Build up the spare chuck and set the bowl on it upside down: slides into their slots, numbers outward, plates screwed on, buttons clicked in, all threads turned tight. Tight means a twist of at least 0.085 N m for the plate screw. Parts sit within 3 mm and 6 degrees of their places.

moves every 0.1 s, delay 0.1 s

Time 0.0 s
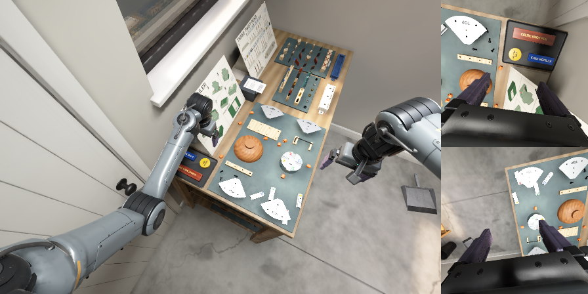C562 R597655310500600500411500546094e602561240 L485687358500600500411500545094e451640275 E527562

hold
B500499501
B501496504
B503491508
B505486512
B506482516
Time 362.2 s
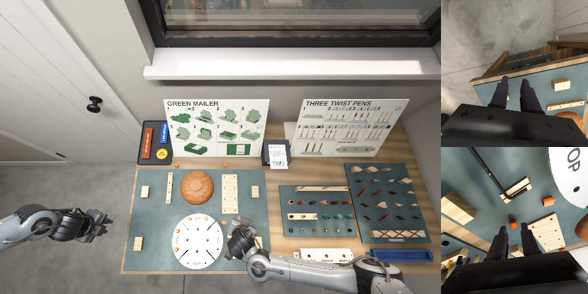C569 R519728253513594532407500537028e590644216 L388709248500600500540500592027e352583213 E500569

R500510499499502500500
R500514498
R500515499
R500512500
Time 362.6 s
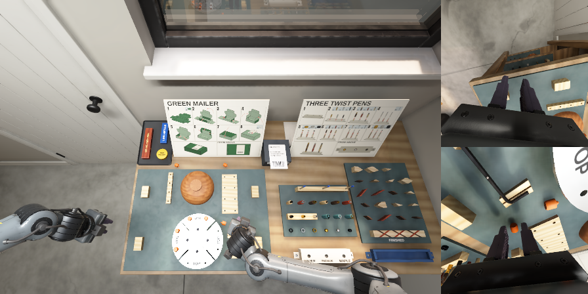C569 R519733252514594531408501539028e588646212 L388709248500600500540500592027e352583213 E500569

R500508500500500500472
hold
R500501500
hold
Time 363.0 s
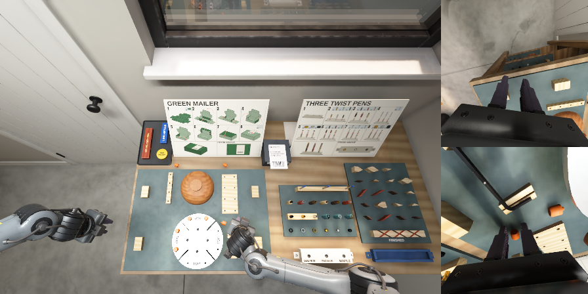C569 R519736253513594531408500539026e587646211 L388709248500600500540500592027e352583213 E500569

hold
hold
R501500500
R501495499500501500500
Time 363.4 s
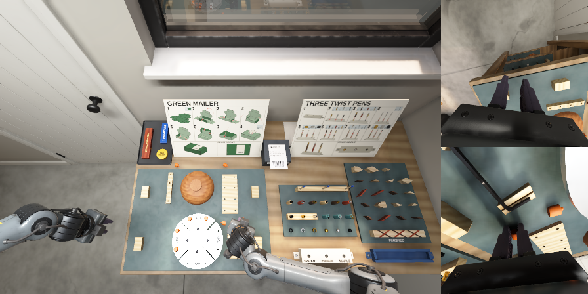C569 R519736253513594531408500539015e587646211 L388709248500600500540500592027e352583213 E500569

R499488498500502503500
R492482493498507513500
R486480488496512522500e516494447
R483483484494515527500e513491440
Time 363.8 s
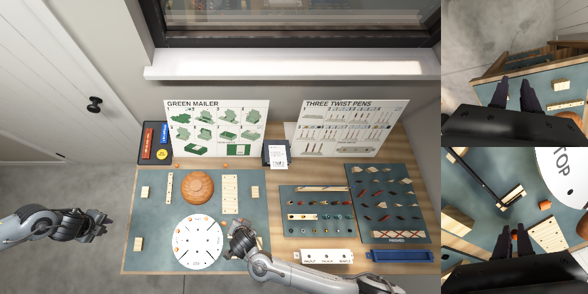C569 R516729249499596527414486549015e592645199 L388709248500600500540500592027e352584212 E500569

R483486486493516529500e505489440
R482487485491516530500e495489444
R481487482488517531500e490490456
R481485482485517531500e491492470
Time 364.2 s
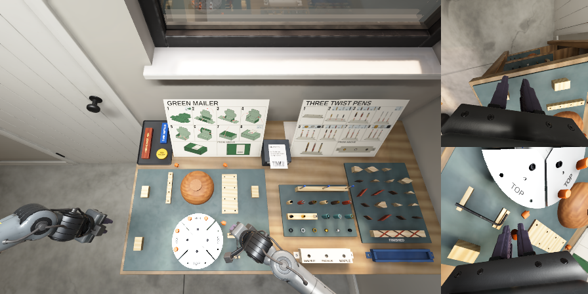C569 R508722243463591519442461571015e591640176 L388709248500600500540500592027e352583212 E500569

R480483481481517533500e492496481
R479481479478516535500e489499486
R478480478475515535500
R478479479473513533500
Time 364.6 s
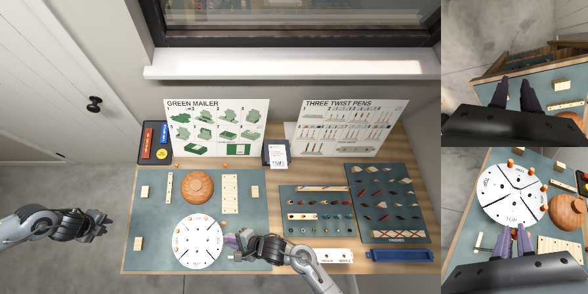C569 R499714234425566508482469593015e587639169 L388709248500600500540500592027e352583212 E500569

R482482483475509528500
R486488486480506523500
R491504491486503516500
R494519495492502509500
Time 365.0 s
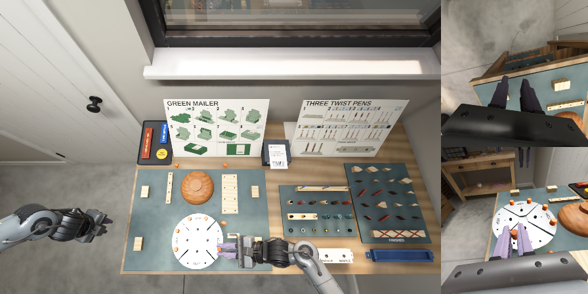C569 R493710227407538500499496600015e583642173 L388709248500600500540500592027e352583212 E500569

R497521498496501504500
R499517498
R500510500
hold
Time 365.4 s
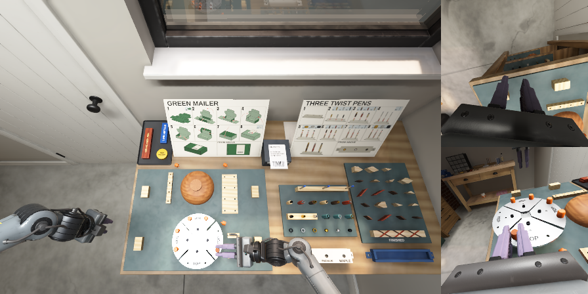C569 R492718227406534500500500600015e580644177 L388709248500600500540500592027e352583212 E500569

hold
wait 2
R501500500500500501500
R501501500
R501501500501500502500
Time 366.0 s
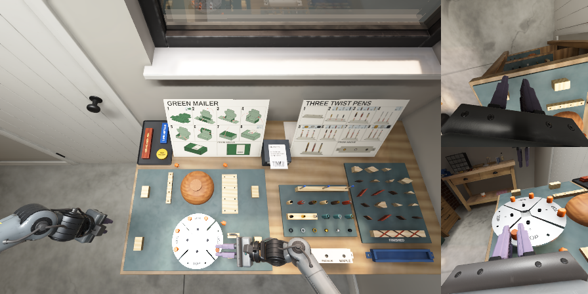C569 R493718227406533500500500600015e581645178 L388709248500600500540500592027e352583212 E500569

R500501499
R500502500501500501500
hold
R500502500
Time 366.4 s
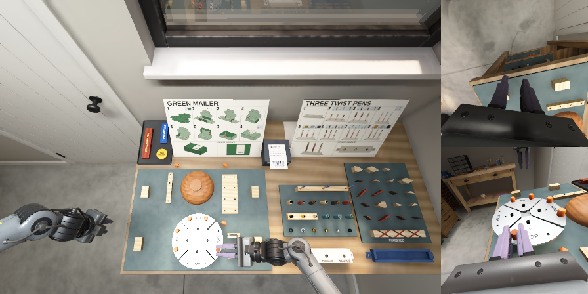C569 R493718227405531500499498600015e580645179 L388709248500600500540500592027e352583212 E500569

R500504500
R500505500
R500505500
R500506500
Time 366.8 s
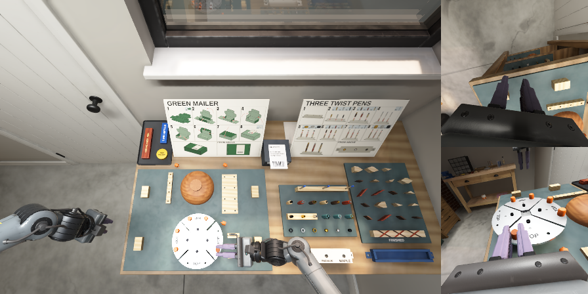C569 R493719226405530500499498600015e580645179 L388709248500600500540500592027e352583213 E500569

hold
hold
R500503500500500499500
R500501500500500500512
hold
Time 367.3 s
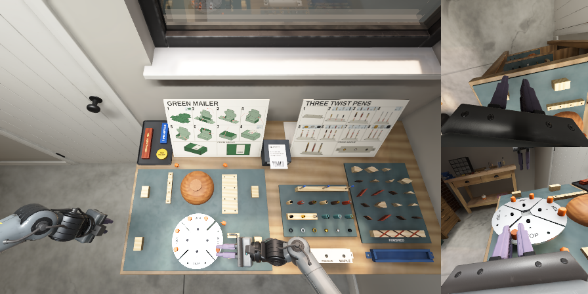C569 R493719226405530500499498600015e580645180 L388709248500600500540500592027e352583212 E500569

hold
hold
R500500500
hold
